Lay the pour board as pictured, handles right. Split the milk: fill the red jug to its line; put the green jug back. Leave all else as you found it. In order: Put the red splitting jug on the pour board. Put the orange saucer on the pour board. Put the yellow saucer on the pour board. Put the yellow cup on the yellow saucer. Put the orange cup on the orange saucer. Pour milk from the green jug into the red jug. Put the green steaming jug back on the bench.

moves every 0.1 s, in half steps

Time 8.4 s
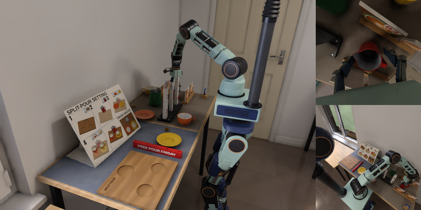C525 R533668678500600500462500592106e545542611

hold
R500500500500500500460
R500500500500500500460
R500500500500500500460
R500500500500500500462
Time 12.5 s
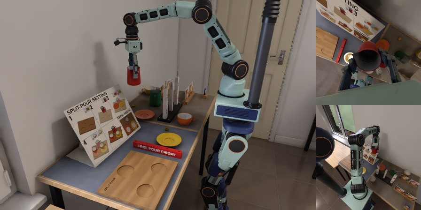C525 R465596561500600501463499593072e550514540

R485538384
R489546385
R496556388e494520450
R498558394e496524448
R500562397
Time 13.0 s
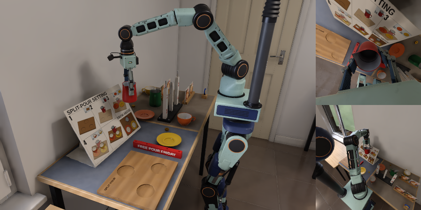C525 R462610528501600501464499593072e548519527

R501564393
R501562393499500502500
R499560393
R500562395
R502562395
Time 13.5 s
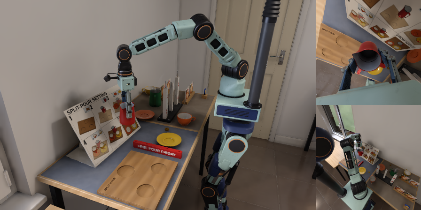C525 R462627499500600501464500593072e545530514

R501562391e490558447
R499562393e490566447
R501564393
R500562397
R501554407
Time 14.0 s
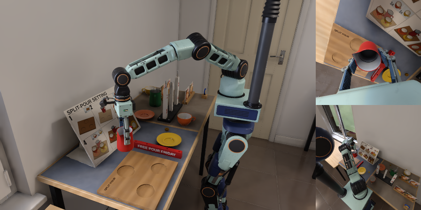C525 R463645470501600501464500593072e541549501

R500550422
R500542447
R498536467
R498532484
R499526494
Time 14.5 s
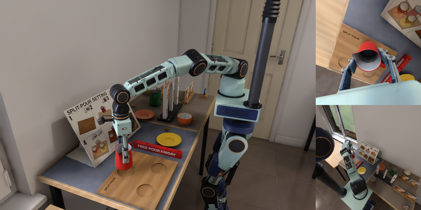C525 R463655457501600500464500593072e538564497

R500516498
hold
R500500500
hold
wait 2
R507508503
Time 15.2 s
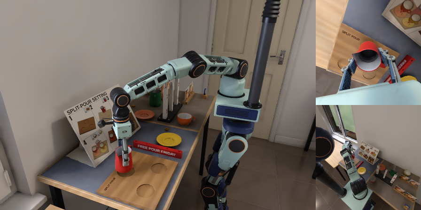C525 R463659456500600500464500593072e537565497

R511520504
R511524502
R504520501
R500516500
R498512500
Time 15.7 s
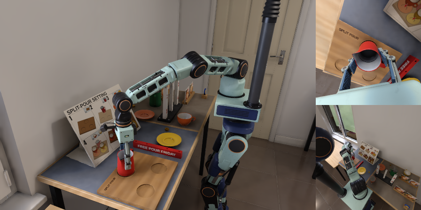C525 R465664457501600500464500593072e538565496

R500508500
hold
hold
R500500500500500500534
hold
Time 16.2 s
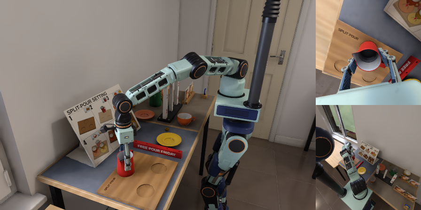C525 R464665457500600500464500593072e538566496

hold
hold
hold
hold
hold
hold
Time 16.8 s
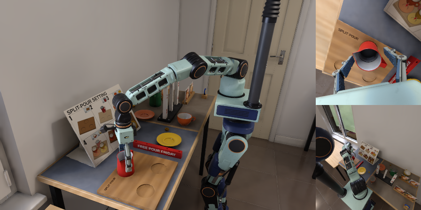C525 R464665457500600500464500593106e538566496

R500478500
R500452502
R503430505
R508424517500500500532
R519434547e532418507
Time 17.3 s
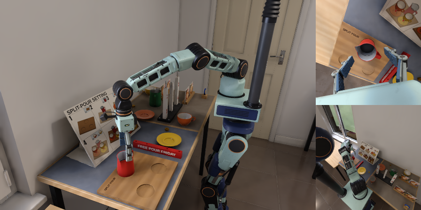C525 R465650459500600499464501593113e540556497

R534454582
R545476604500498500500
R548488616
R544494617501498498500
R538494618501498498500
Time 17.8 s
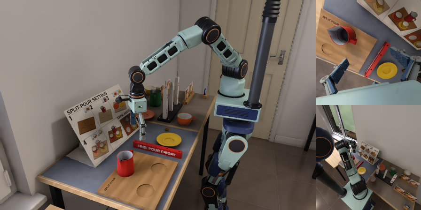C525 R476645485499600499463501593138e550531506

R531494622501496498500e513450546
R525492624
R517492625503498497500
R511494625
R508494628501498498500
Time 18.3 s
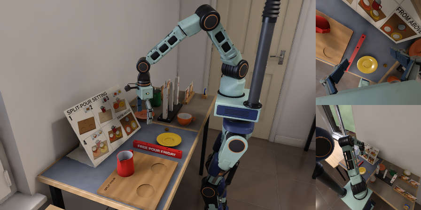C525 R482643522500600500460500592138e552519520

R503494627
R497494628502496500500e485490551
R492498623e480498546
R484500623502498500500e473506550
R478504622e467514551
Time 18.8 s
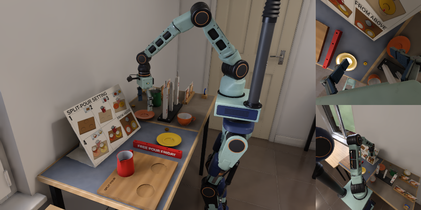C525 R480642556500600500458500591138e547517535

R469508622500498500500e459524553
R462518618
R460536610502498500500
R462558599502498500500
R465576580502498501500
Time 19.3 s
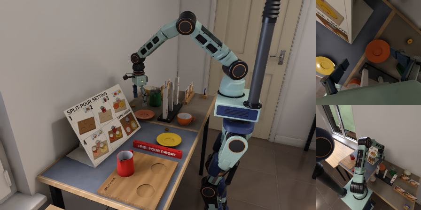C525 R471650583501600499456501590138e533527551

R471584560
R482568535500498502500
R490548519
R494524508
hold
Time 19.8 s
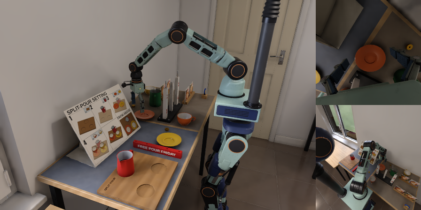C525 R466666593501600499455501589138e525539558

hold
hold
R500500500
hold
R500504500
R508518500
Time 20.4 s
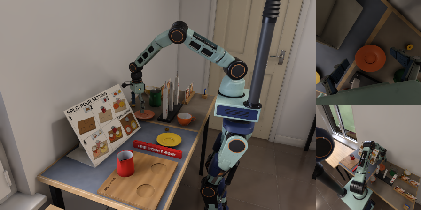C525 R466666593500600500455500589138e525539558

R514536499
R510552498e485524499
R504556499e483532498
R504546501
R507530504
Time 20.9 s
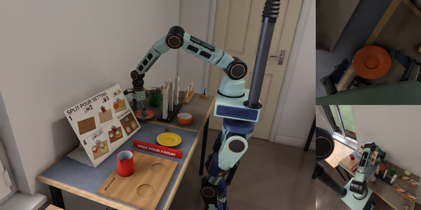C525 R469679593501600500455500589138e521546559

R510518506
R514512505
R509506504
hold
R500500500
R500500500500500500472
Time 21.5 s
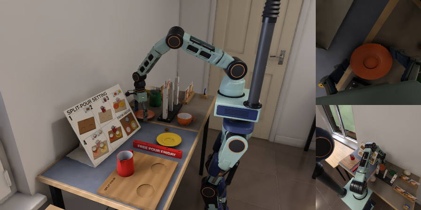C525 R471681594500600500455500589138e521546560

hold
hold
hold
hold
hold
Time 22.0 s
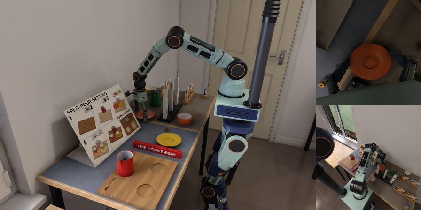C525 R471681594500600500455500589131e521546560

hold
hold
R501480498
R501454498
R500420498500502500500
R502400491500504500500
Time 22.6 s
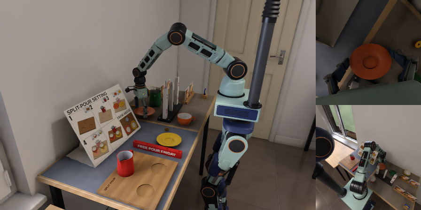C525 R471674594500600500455500589130e525540559

R501384487500504500500
R503378487501506498500e545438471
R502374481500508498500e546442469
R504380472500510498500
R505390454500518500500
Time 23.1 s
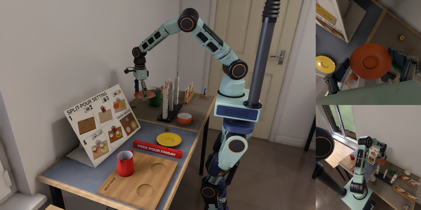C525 R472640589500600500461500592130e537523552

R508404428500526500500
R510436401500536500500
R510470387501542498500
R513498380500544498500e525496432
R512514376500546500500
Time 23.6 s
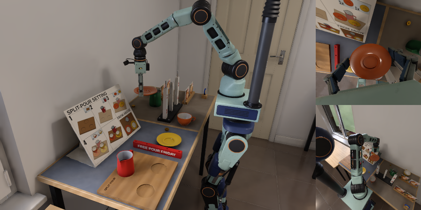C525 R474626562500600500495500600130e549515537

R512520378500546500500
R514522376498546500500
R512522378498544500500
R512520378498544500500
R512518378500544500500e519522434
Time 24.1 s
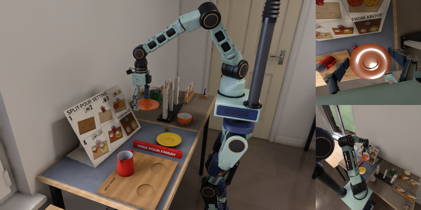C525 R478631529500600500537500593130e555517520

R514520377500544500500e519528432
R514520376498546500500e519530434
R512520378498546500500
R512520378498544500500
R512522378498544500500
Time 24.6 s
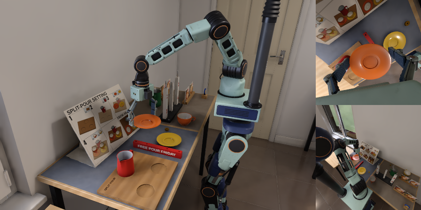C525 R482637496500600501573499569130e560526502

R512520378499546502500
R514520377499546502500
R514520377498544500500e516556445
R513520380498544500500
R511524380498544500500
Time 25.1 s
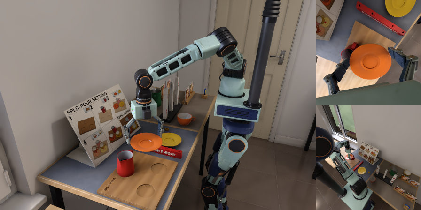C525 R485643466501600501593499536130e564541487

R511532382497544503500
R511548391497542503500
R511562401498536500500
R506572431498524500500
R501574463496512501500
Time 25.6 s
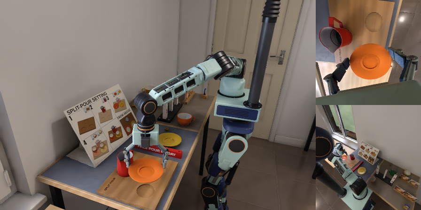C525 R489658435501600502600499498130e561563479

R499562486496506501500
R497546495
R497534497498502500500
R500528498
R500518500
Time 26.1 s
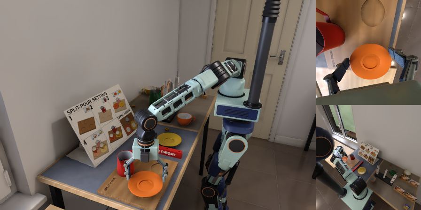C525 R488670433501600500600499494130e558571478

hold
hold
hold
R499510502
R497520505
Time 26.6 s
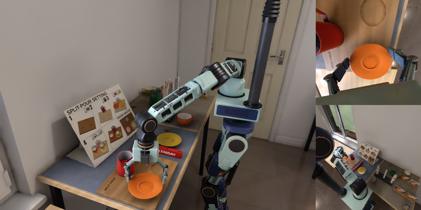C525 R488673433501600500600499494130e558572478

R499524504e505516497
R500520502e505514497
R500516500
R498512500
hold
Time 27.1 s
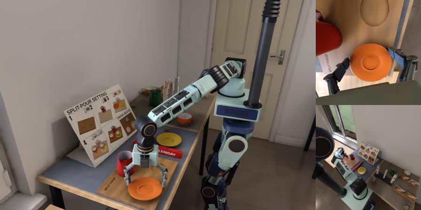C525 R488678434500600500600500494130e557576478

hold
R502504500500500500500
hold
hold
R502500501
R503498503
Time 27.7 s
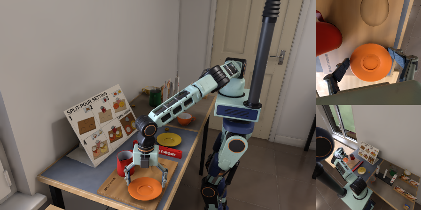C525 R488678434500600500600500494130e558575478

R501496506
R501496506
R500500502
R500504500
R500504500
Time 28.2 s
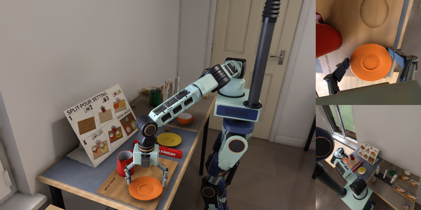C525 R489678435500600500600500494130e558574478

R500504502
hold
R500504502
hold
hold
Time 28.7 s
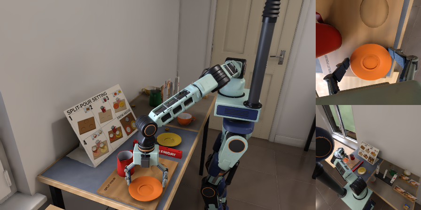C525 R489678435500600500600500494130e558575478

R500498500
hold
hold
hold
R500500498498500500510
hold
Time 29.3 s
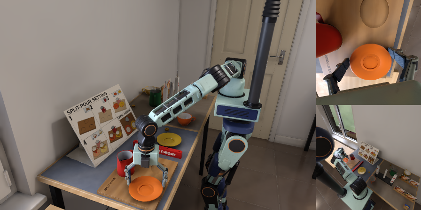C525 R488678435500600500600500494133e558575478

R500500500500500500500
hold
hold
hold
R503482512
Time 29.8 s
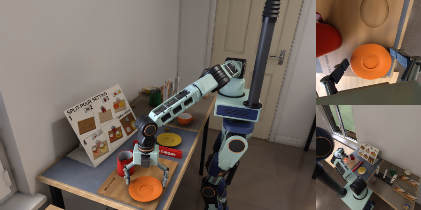C525 R488678435500600500600500494138e558575478

R507460523
R517432529
R532416531
R559420542
R583438554e583404503
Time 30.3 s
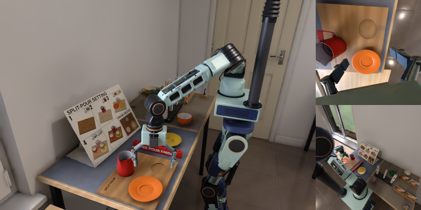C525 R498659444499600499600501494138e569554478

R595462564
R601482571
R597496582
R591502588501502498500
R579506599e539444536
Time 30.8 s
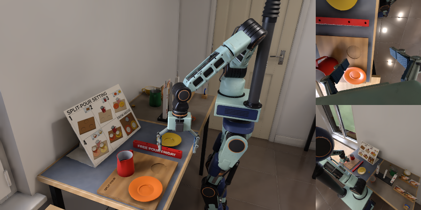C525 R524656465499600499600501494138e589531484

R561508609e521452536
R536510617503500497500e497458538
R517512623e474464539
R496516624501500498500e453476536
R478520622e436486532
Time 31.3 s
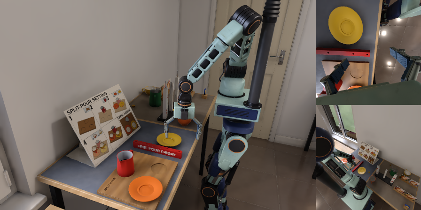C525 R530658494500600499600500494138e586519495

R463522620e421498531
R455522613e417506532
R450524608e417514530
R453522595e424518528
R461516571
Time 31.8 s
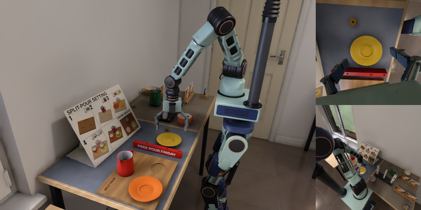C525 R517665526500600500600499494138e564521504

R476510545
R489504521
R496502507
hold
R500500500
hold
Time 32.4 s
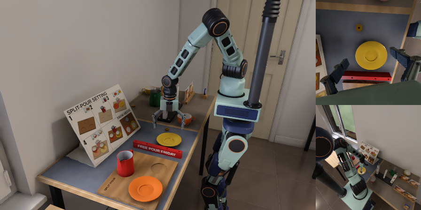C525 R515666530500600500600500494138e559523507

hold
R501520504
R503540505
R502552508
R501554506
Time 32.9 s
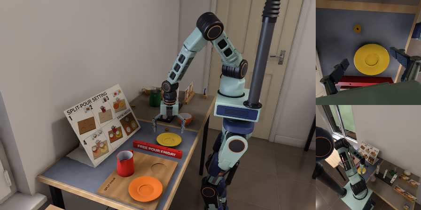C525 R515673531500600500600500494138e553527507

R502544500
R500528492
R499516486
R498512484
hold
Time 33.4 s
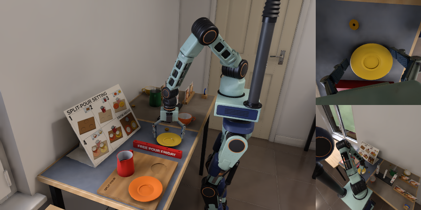C525 R516681529500600500600500494138e548532507

hold
R500500500
R500500500500498500472
hold
hold
hold
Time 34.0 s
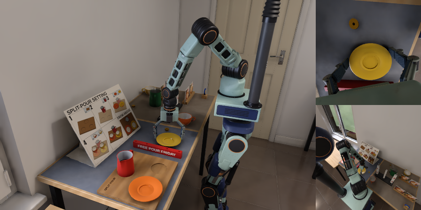C525 R516681529500600500600500495132e548532507

hold
hold
hold
hold
R498478499
R499452494e539472491
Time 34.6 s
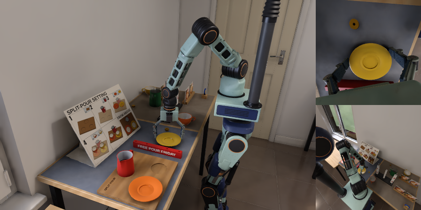C525 R515679529500600500600500494131e550531507

R496426476e566460482
R491414455e577460478
R482432422e571482463
R475460393e556510450
R471484377
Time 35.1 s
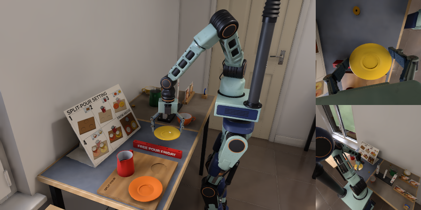C525 R512662513500600500600500494131e567525498

R470492373
R470498373
R470502373499502502500
R472510381e508552457
R478518396e501554463
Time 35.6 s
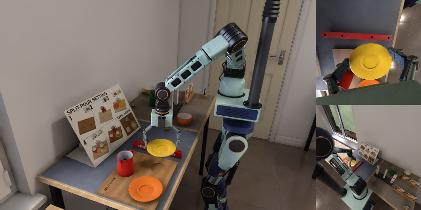C525 R504662479500600501600500494131e573537485

R483530430
R491536463
R494536485
R497530495
R498518500
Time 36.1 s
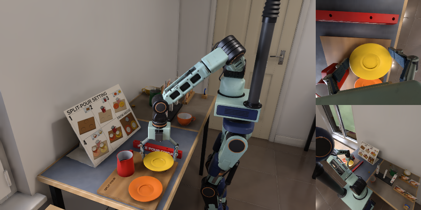C525 R501671469500600501600500494131e570547481

hold
hold
R500498500
hold
hold
R504508499
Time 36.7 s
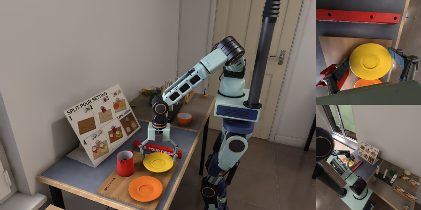C525 R501672469500600500600500494131e570547481

R507516496
R505520497
R502518500
R500514500
R500510500
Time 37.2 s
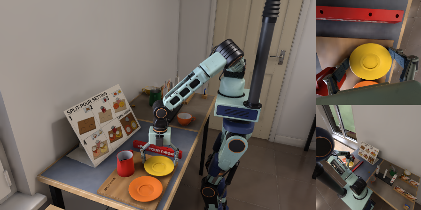C525 R502677469500600500600500493131e569550480

R500504500
hold
hold
R500500500500498500510
hold
hold
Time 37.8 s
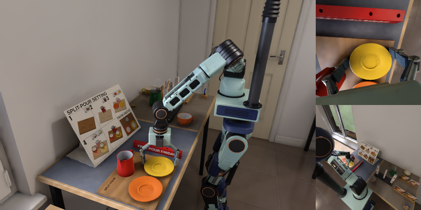C525 R502678468500600500600500494138e568550480

hold
hold
hold
R501482512
R500460527500502500482
R494446553498508500500
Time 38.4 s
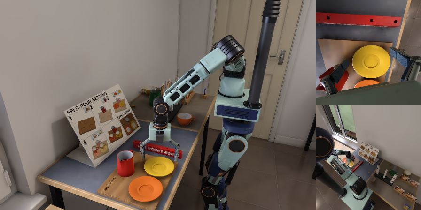C525 R502672472500600500600500493137e569546481

R490444578498516500500e499448531
R482450599496522501500e490450535
R477454612496526501500
R474456617496528501500
R477458619498528500500
